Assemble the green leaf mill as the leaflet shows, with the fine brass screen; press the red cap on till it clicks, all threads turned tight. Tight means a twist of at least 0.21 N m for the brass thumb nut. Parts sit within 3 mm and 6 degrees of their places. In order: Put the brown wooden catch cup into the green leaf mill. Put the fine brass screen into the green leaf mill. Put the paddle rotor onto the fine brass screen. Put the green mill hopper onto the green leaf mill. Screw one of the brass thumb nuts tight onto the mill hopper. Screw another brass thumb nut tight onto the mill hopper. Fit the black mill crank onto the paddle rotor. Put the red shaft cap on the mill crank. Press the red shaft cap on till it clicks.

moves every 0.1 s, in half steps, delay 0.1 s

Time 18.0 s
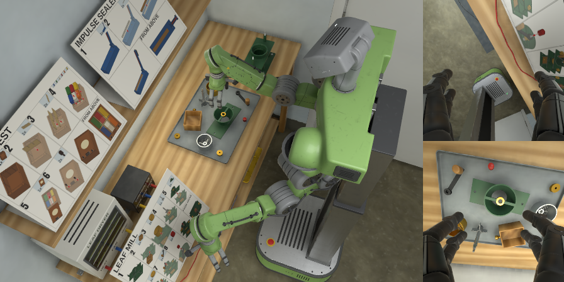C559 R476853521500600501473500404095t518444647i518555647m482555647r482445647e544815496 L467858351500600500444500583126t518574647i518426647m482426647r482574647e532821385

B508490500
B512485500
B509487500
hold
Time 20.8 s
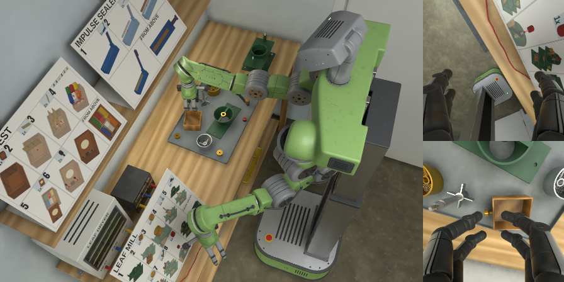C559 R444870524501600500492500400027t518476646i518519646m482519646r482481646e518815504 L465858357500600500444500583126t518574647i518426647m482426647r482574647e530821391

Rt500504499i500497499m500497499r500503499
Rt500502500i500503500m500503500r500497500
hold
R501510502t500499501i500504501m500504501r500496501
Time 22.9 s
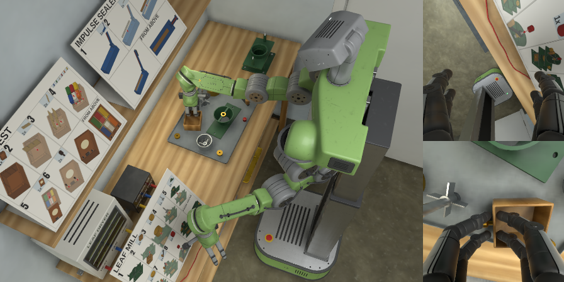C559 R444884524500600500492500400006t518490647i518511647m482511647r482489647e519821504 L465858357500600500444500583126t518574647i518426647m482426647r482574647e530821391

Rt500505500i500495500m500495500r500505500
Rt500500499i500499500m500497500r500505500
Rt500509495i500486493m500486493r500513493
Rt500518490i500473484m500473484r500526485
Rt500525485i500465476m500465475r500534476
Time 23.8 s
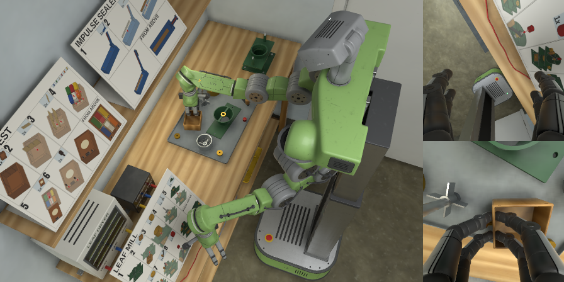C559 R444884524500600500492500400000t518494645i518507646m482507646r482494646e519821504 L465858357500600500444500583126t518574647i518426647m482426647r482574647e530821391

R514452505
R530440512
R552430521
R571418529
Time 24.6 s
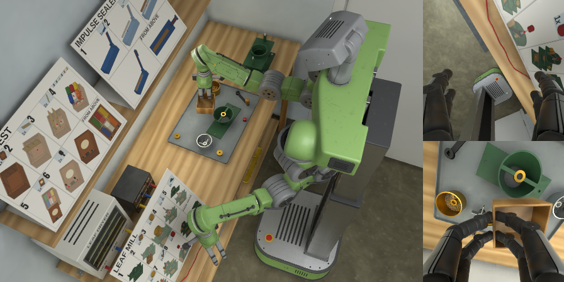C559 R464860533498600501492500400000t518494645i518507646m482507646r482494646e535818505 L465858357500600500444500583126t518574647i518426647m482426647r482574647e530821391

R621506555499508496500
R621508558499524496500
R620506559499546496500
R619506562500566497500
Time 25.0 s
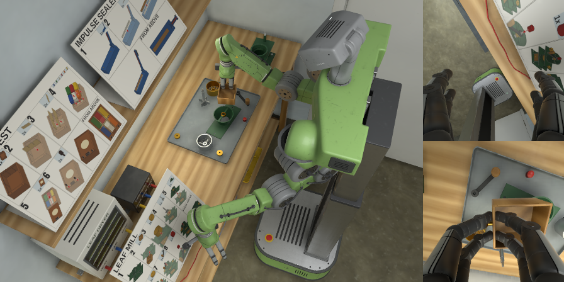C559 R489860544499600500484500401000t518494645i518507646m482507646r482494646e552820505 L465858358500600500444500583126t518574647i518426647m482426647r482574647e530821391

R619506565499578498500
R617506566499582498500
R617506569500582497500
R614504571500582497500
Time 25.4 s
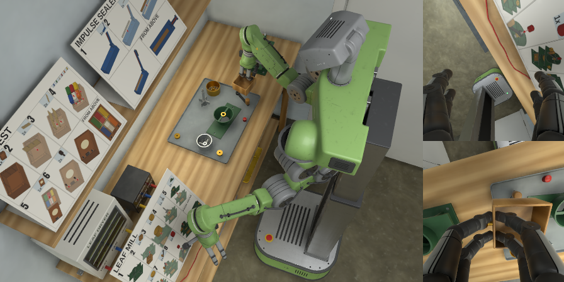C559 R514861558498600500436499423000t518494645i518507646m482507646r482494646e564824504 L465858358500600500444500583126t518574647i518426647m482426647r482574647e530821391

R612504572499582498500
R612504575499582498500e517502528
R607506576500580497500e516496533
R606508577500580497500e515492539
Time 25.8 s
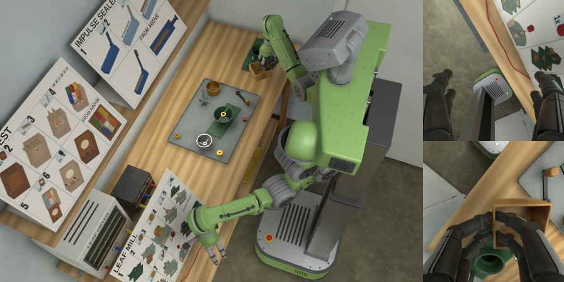C559 R538862573499600500404499473000t518494645i518507646m482507646r482494646e568825507 L465858358500600500444500583126t518574647i518426647m482426647r482574647e530821391

R595522570500572497500e517498538
R578542558502558499500e515510532
R556558543502542499500
R538564529502530499500
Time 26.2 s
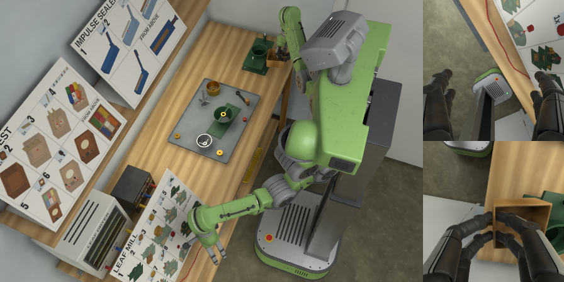C559 R557867588500600499403500525000t518494645i518507646m482507646r482494646e572825516 L465858358500600500444500583126t518574647i518426647m482426647r482574647e530821390

R522562516503518500500
R511552507
R503534500
R500514497
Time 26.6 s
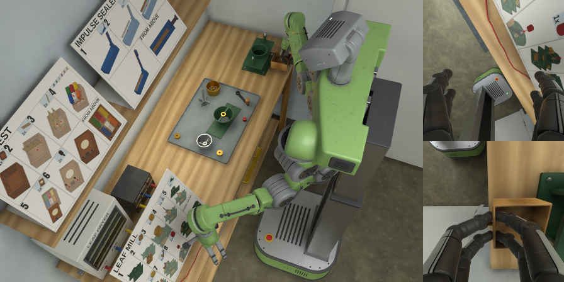C559 R563880593500600499408500539000t518494645i518507646m482507646r482494646e573832518 L465858358500600500444500583126t518574647i518426647m482426647r482574647e530821391

hold
hold
hold
hold
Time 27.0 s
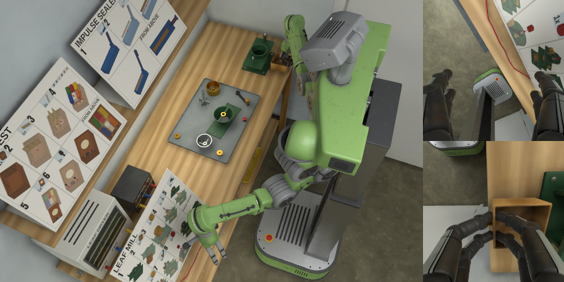C559 R563882592500600500408500539000t518494645i518507646m482507646r482494646e573833517 L465858358500600500444500583126t518574647i518426647m482426647r482574647e530821391

R496500495501502504500
R491502492503504508500
R488500494
R488498501
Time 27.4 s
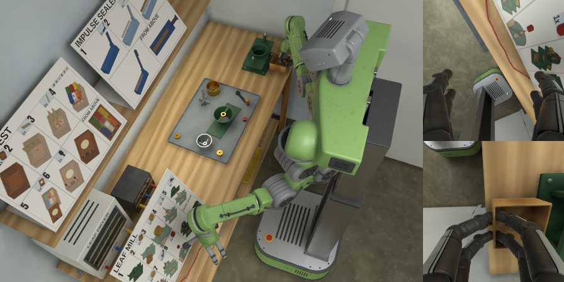C559 R561883592497600502408496540000t518494645i518507646m482507646r482494646e573834516 L465858358500600500444500583126t518574647i518426647m482426647r482574647e530821391

R485498507
R483500508
R481500508501500502500
R479500509t500522487
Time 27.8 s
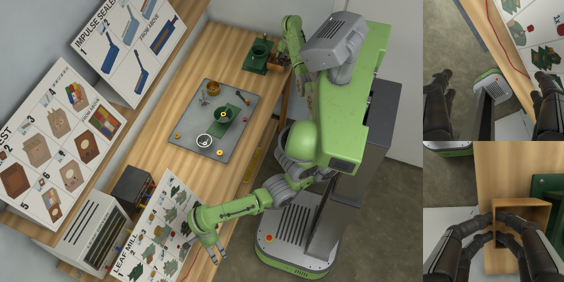C559 R558883593497600502408496540000t518494645i518507646m482507646r482494646e572834517 L465858358500600500444500583126t518574647i518426647m482426647r482574647e530821391

R473498511
R470500511
R462498517
R458500525
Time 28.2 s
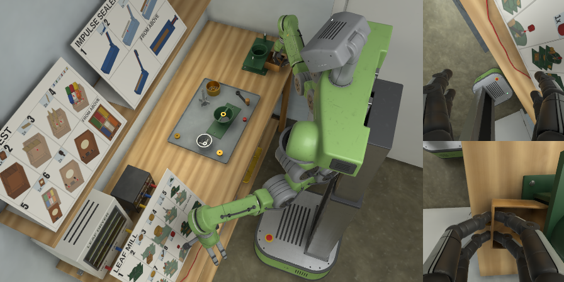C559 R553883594497600501409496541000t519492646i518505645m482502645r482489647e571834520 L466858357500600501444499583126t518574647i518426647m482426647r482574647e530821391

R464502526t499525486i500469479m500474481r500539476
hold
hold
Rt499528484m500480485r500546474
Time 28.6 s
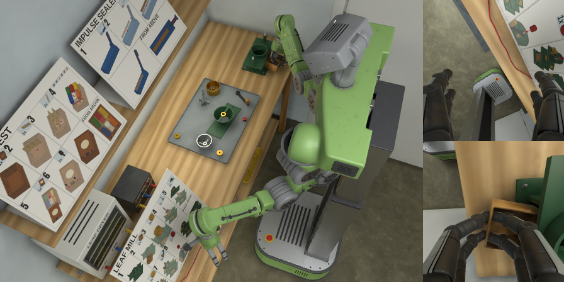C559 R551883594497600501409497542000t519489647i518503645m482495641r482481648e569834522 L466858356500600501444499583126t518574647i518426647m482426647r482574647e530821390

R484502525
R493502521
R504502515
R512502509
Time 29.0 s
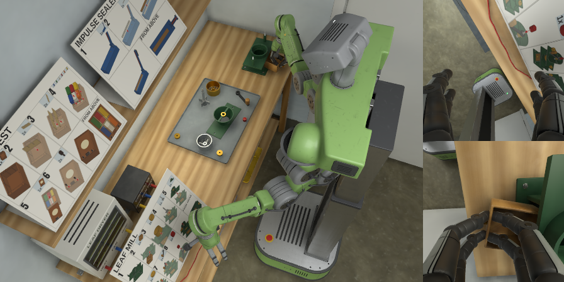C559 R551883594497600501409497542000t520489647i518502645m482496641r482482648e569834522 L466858357500600501444499583126t518574647i518426647m482426647r482574647e530821391

R517502502
R522500496
R527498489t499526485i500469478m500475482r500541475
R530496487
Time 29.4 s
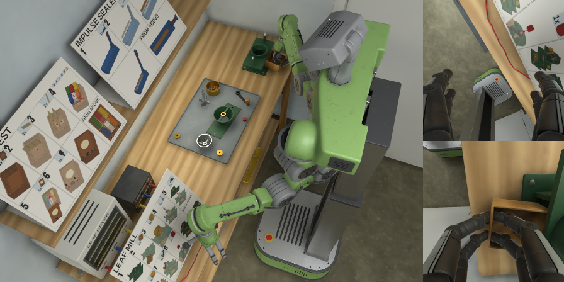C559 R555883594496600502408496540000t519491646i518505645m482500642r482487648e571835519 L465858358500600500444500583126t518574647i518426647m482426647r482574647e530821391

R532496485m500475482r500539476
R529496485
R527498486
R517498492 L500500500
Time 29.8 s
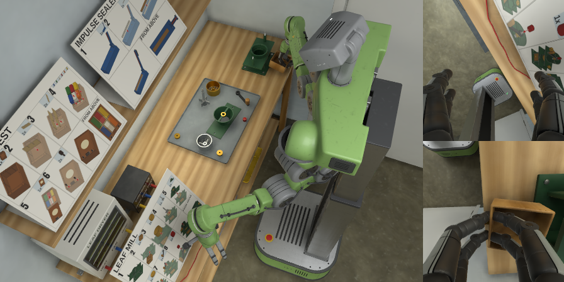C559 R561883591496600502409495540000t519491646i518504645m482500642r482487648e573835516 L466858358500600500444500583126t518574647i518426647m482426647r482574647e530821391

hold
hold
hold
hold
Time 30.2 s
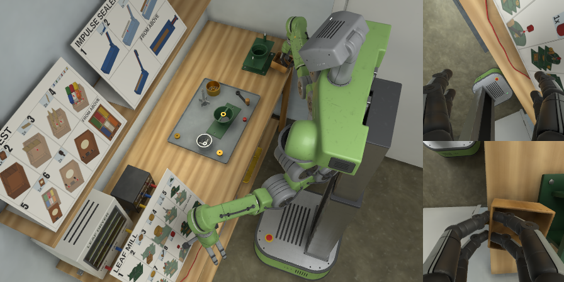C559 R562883591496600502408496540000t519491646i518504645m482500642r482487648e574835515 L465858358500600500444500583126t518574647i518426647m482426647r482574647e530821390

hold
hold
hold
R500500497
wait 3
R498498501498496494500
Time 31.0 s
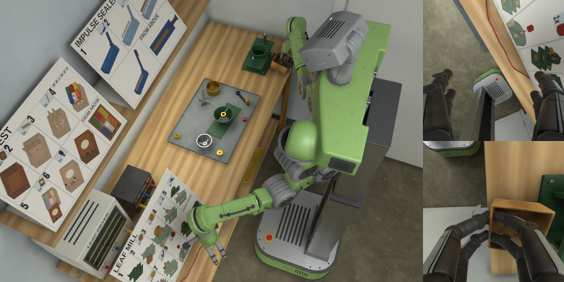C559 R562883591496600502409496540000t519491646i518504645m482500642r482487648e574835514 L465858358500600500444500583126t518574647i518426647m482426647r482574647e530821391

R494496502497492490500
R492496503496492488500
R492498503496492488500
R492496503497490487500
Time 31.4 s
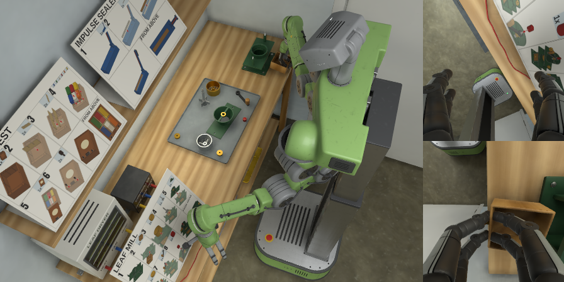C559 R561883591502600500407502536000t519491646i518504645m482500642r482487648e572834517 L465858358500600500444500583126t518574647i518426647m482426647r482574647e530821391

R492498503497490487500t499525486m500474482r500538477
R490498503
R490498503
hold
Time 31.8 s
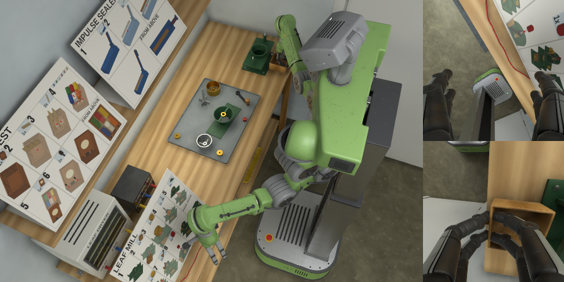C559 R559883592511599498405511530000t519491646i518504645m482500642r482487648e570832519 L465858358500600500444500583126t518574647i518426647m482426647r482574647e530821391

hold
R502498499
hold
hold
R508498497
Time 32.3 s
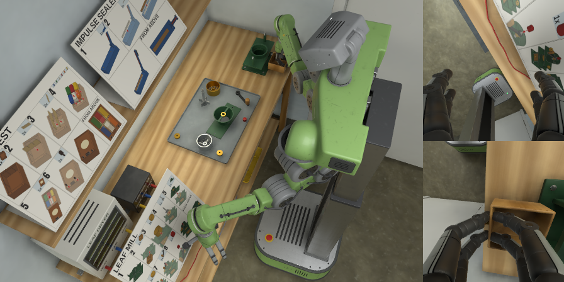C559 R559883593510599498405511531000t519491646i518504645m482500642r482487648e570832520 L465858358500600500444500583126t518574647i518426647m482426647r482574647e530821391

R509500495
R496500501500500500500
R481498508
R473498511
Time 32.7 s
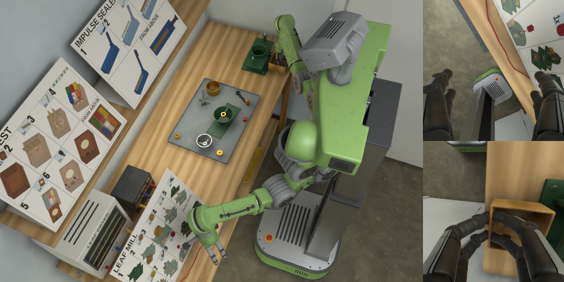C559 R558883593511599498405511530000t519491646i518504645m482500642r482487648e570832520 L465858358500600500444500583126t518574647i518426647m482426647r482574647e530821391

R475500510
R473500511500500500500e487490515
R471500512
R473500511
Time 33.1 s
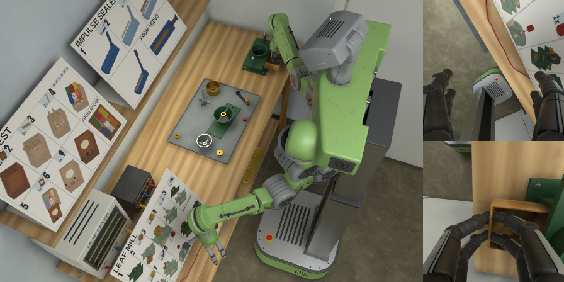C559 R552883596511599497405511530000t519491646i518504645m482500642r482487648e567831523 L465858358500600500444500583126t518574647i518426647m482426647r482574647e530821391

R475498510
R484498505
hold
hold
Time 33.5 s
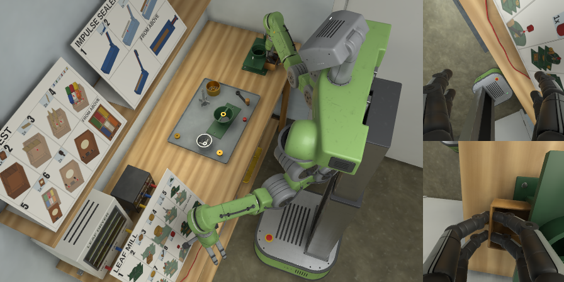C559 R547883598511599497405511530000t519491646i518504645m482500642r482487648e565830526 L465858358500600500444500583126t518574647i518426647m482426647r482574647e530821391

hold
R504498499503500513500t500514494i500483491m500486492r500521491
R504498499506500523500t500499500i500499500m500499500r500501500
R504498499504500518500i500501500m500501500r500499500
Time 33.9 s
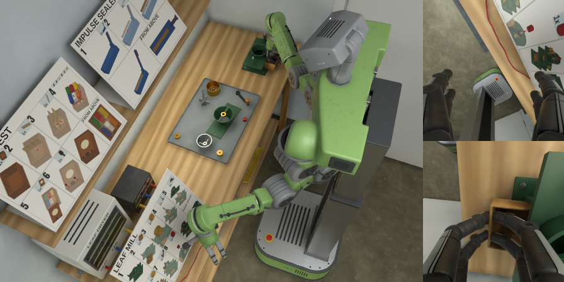C559 R547883598505600499405505530000t519490647i518504645m482500642r482486648e565830526 L465858358500600500444500583126t518574647i518426647m482426647r482574647e530821391

R503496498t500499499i500501500m500501500
R500486497r500501499
R500474497
R502466499i500499499
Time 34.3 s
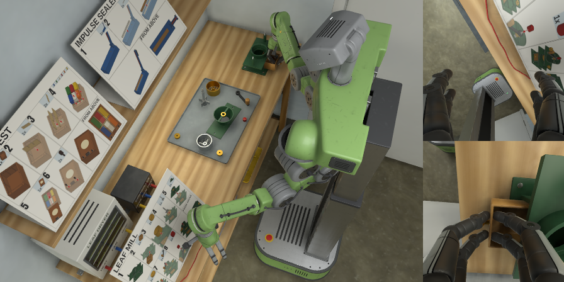C559 R547881598500600500405500531003t519488647i518506646m482502643r482484649e567832524 L465858358500600500444500583126t518574647i518426647m482426647r482574647e530821391

R503466498500496500500t500501500r500502499
R511470494500476500500m500498499
R518478491500454500500t500502500i500498499r500503499
R526488488500434500500i500501500m500501500
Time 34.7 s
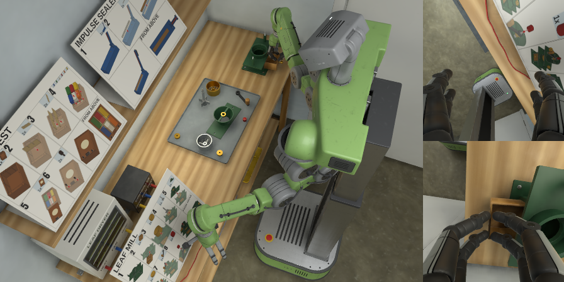C559 R549875597500600500402500519001t519489646i518506645m482502642r482485648e568829524 L465858358500600500444500583126t518574647i518426647m482426647r482574647e530821391

R532496485500420500500t499500500i500503501m500505502r500503499
R533498484500416500500i500504501m500507503
R532500485500414500500i500504501m500507503
R532504485500414500500i500503501m500505503
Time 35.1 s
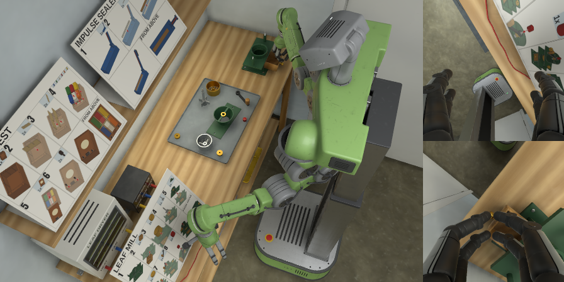C559 R555874594499600500408500461003t518489646i518509646m482506644r482488647e570826520 L465858358500600500444500583126t518574647i518426647m482426647r482574647e530821391

R532510485500414500500m500504502r500501500
R532522485500420500500e510490480 Le500502500
R526534488502428499500
R511544494502456499500
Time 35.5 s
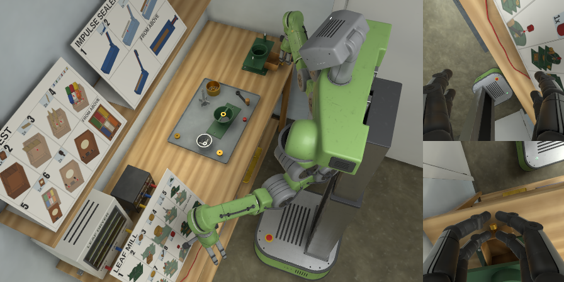C559 R561878591499600500447500415006t518489646i518511646m482510646r482488647e573825516 L465858358500600500444500583126t518574647i518426647m482426647r482574647e530821391

R496546501500484500500
R479530509500496500500
R465512514
R459502516
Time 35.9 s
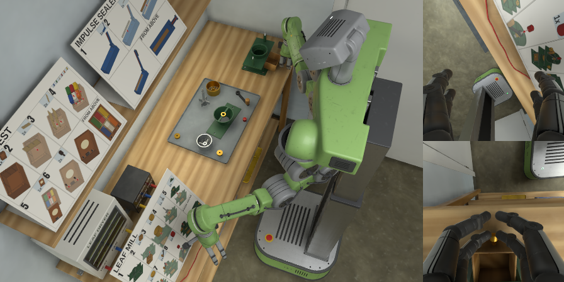C559 R559886592500600500460500409006t518489646i518511646m482511646r482489647e572827516 L465858358500600500444500583126t518574647i518426647m482426647r482574647e530822390

R458500518
R458498518
R461496515
R469498512
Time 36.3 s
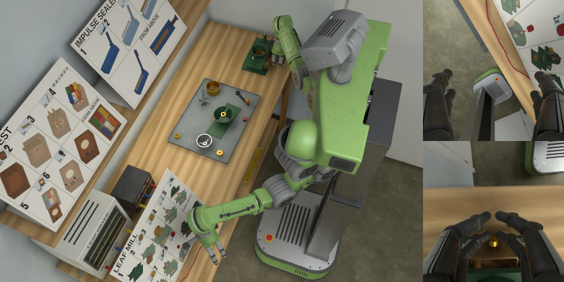C559 R550886596500600500459500409006t518489646i518511646m482511647r482489647e569827521 L465858358500600500444500583126t518574647i518426647m482426647r482574647e530822391

R477498510
hold
R498496501
hold
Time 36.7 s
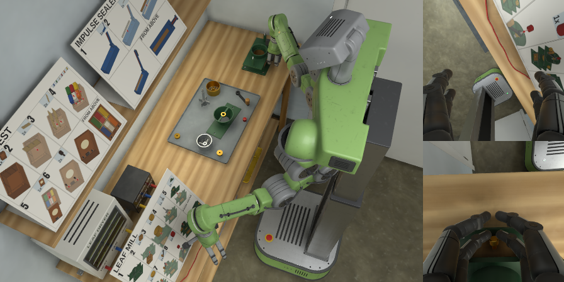C559 R546886598500600500459500409006t518489646i518511646m482512647r482488647e567826524 L465858358500600500444500583126t518574647i518426647m482426647r482574647e530822391

hold
R512488493t500497500i500503500m500502499r500498499
R522476486t500491500i500509500m500509499r500491499
R515466473t500486500i500514500m500514500r500486499
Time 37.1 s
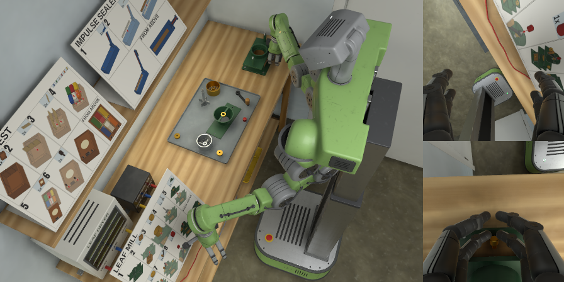C559 R547884598500600500459500409008t518487646i518512646m482512646r482488646e567826524 L465858358500600500444500583126t518574647i518426647m482426647r482574647e530822390

R498460458t500483500i500518500m500517500r500483500
R476456437t500483500i500519500m500518500r500482500
R456454420t500483500i500519500m500518500r500481500
R437456412t500486500i500515500m500515500r500485500
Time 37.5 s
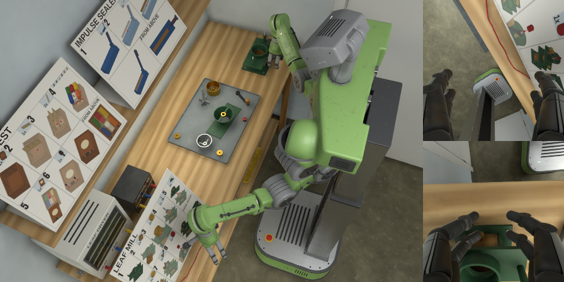C559 R545876587499600501459501409048t518467647i518531647m482531646r482469646e569825516 L465858358500600500444500583126t518574647i518426647m482426647r482574647e530822391

R424462412e491502459
R409474422i500505500m500505500r500495500
R397486433
R388494448
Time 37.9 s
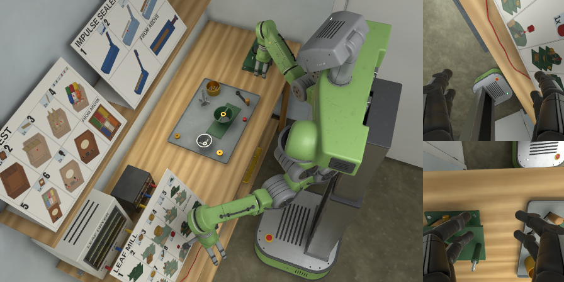C559 R527869570500600501459501409071t518456647i518543647m482543646r482457646e567825506 L465858357500600500444500583126t518574647i518426647m482426647r482574647e530822390

R384502459
R379506468
R376506478
R376504485
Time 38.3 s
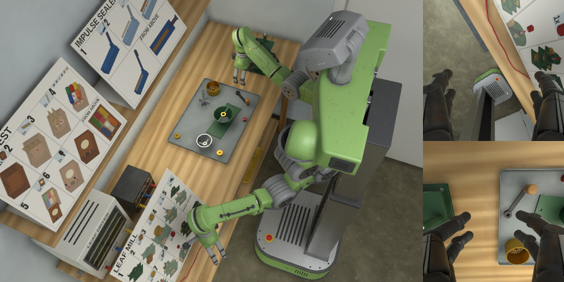C559 R501869562501600500459501409071t518456647i518544647m482543646r482456646e557825509 L465858358500600500444500583126t518574647i518426647m482426647r482574647e530822390

R377502489
R387500495
R402500498
R426500499
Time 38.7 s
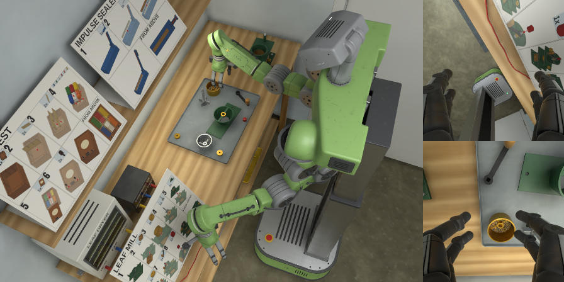C559 R476870561501600500459500409071t518456647i518544647m482543646r482456646e539822516 L465858358500600500444500583126t518574647i518426647m482426647r482574647e530822391

R452498500
R477498500
R494498499
hold
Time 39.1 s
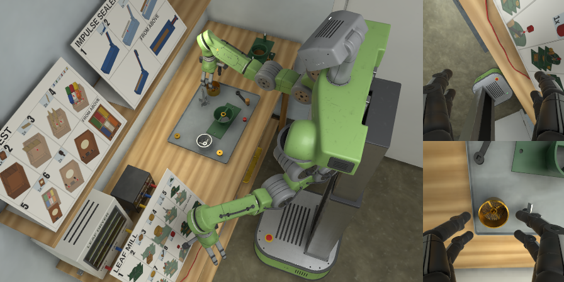C559 R467870561500600500459500409071t518456647i518544647m482543646r482456646e531820519 L465858358500600500444500583126t518574647i518426647m482426647r482574647e530822391

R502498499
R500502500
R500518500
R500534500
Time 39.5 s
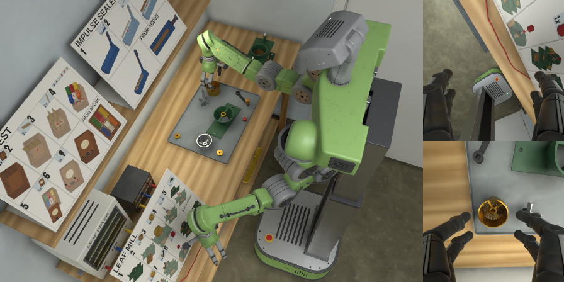C559 R467871561500600500459500409071t518456647i518544647m482543646r482456646e531820519 L465858358500600500444500583126t518574647i518426647m482426647r482574647e530822391

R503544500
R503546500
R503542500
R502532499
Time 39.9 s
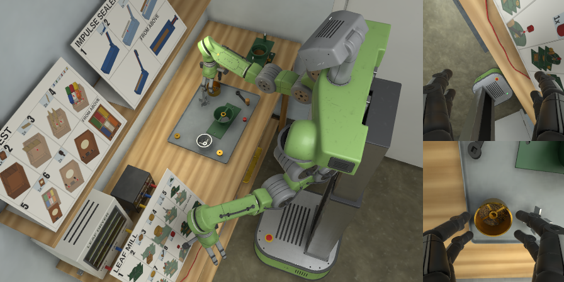C559 R467881561500600500459500409071t518456647i518544647m482543646r482456646e531824519 L465858358500600500444500583126t518574647i518426647m482426647r482574647e530822391

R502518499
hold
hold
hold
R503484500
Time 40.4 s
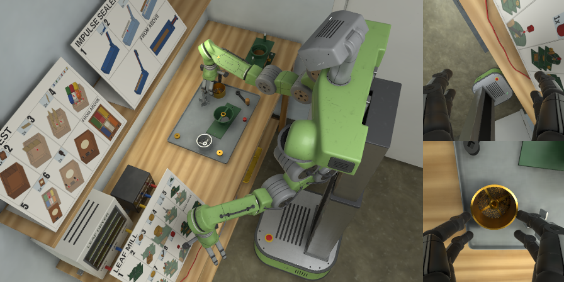C559 R467884561500600500459500409072t518456647i518544647m482543646r482456646e531826519 L465858358500600500444500583126t518574647i518426647m482426647r482574647e530822391

R503468500
R502452499
R502444499
R502450499
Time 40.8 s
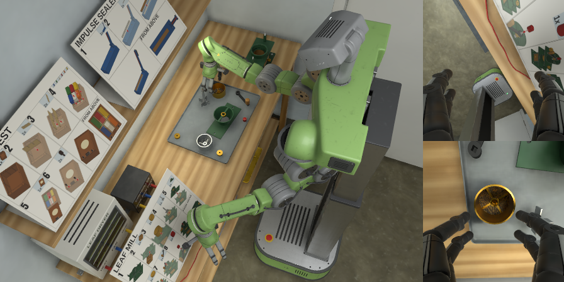C559 R467878561499600500459500409072t518456647i518544647m482543646r482456646e531824519 L465858358500600500444500583126t518574647i518426647m482426647r482574647e530822391

R503464500
R502482499
hold
R502498499
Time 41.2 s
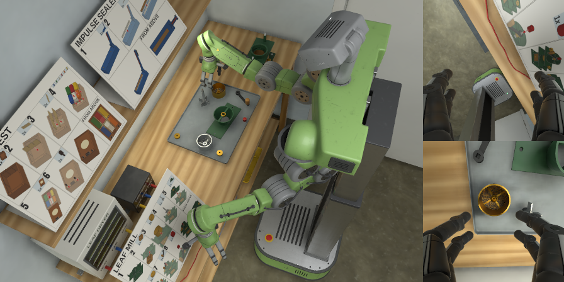C559 R467870561500600500459500409072t518456647i518544647m482543646r482456646e531820519 L465858358500600500444500583126t518574647i518426647m482426647r482574647e530822391

hold
hold
hold
R515498493e511498494 Le499502498
R530498487
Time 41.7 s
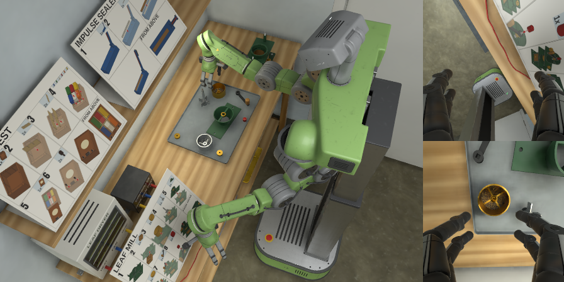C559 R467870561500600500459500409072t518456647i518544647m482543646r482456646e531820519 L465858358500600500444500583126t518574647i518426647m482426647r482574647e530822391

R535498483
R532500485
R520498490
hold
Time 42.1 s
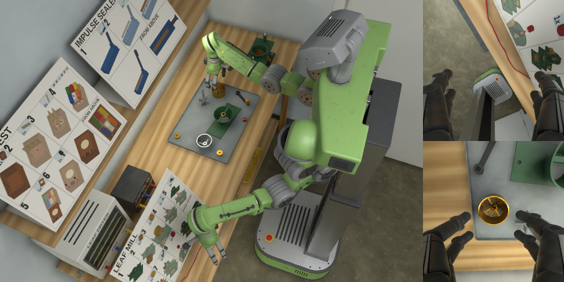C559 R473870558499600500459500409072t518456647i518544647m482543646r482456646e536822516 L465858358500600500444500583126t518574647i518426647m482426647r482574647e530822390

R500500500
hold
R503502500
R503516500
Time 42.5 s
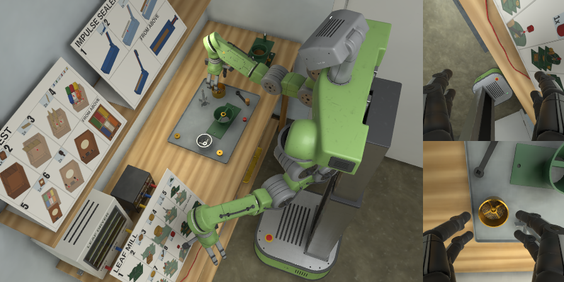C559 R473870557500600500459500409072t518456647i518544647m482543646r482456646e537822515 L465858358500600500444500583126t518574647i518426647m482426647r482574647e530822390

R502534499
R500544500
R500548500
R503542500
